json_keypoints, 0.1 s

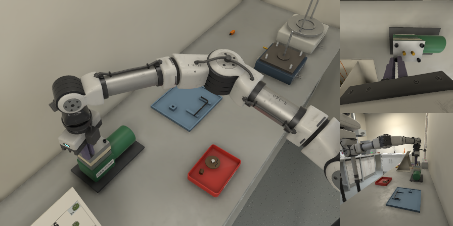R 820 248 146, -1 0 -100, 18 -98 0, 9. Base. Camera 379 533 866, 36 -55 -75, -82 -57 3
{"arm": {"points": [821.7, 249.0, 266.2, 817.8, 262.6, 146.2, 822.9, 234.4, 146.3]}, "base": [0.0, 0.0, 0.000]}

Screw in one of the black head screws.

{"arm": {"points": [822.3, 250.4, 267.3, 824.9, 258.9, 147.2, 818.0, 239.7, 147.4]}}
